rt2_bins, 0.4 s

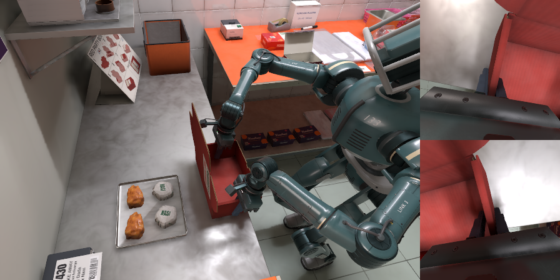R 556 -121 830, 21 3 -98, 2 -100 -3, 21. L 550 134 822, 32 3 -95, 3 -100 -2, 9. Base. Camera 745 532 1588, -17 -68 -71, -98 21 3

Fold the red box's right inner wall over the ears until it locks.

0 128 127 128 128 128 128 254 128 128 128 128 128 128 255 128 128 128
